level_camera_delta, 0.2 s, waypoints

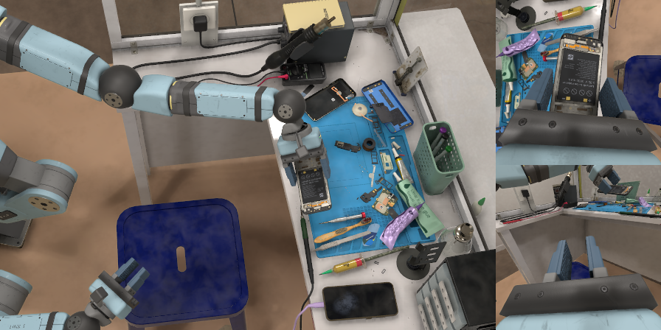R -181 1475 516, 65 -15 74, 74 -10 -67, 25. L 207 1399 726, 34 71 -62, -92 38 -7, 70. Camera 1518, 4 88 47, 100 -5 0

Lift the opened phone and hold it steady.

R520492497506502501500 L492486479511521484496
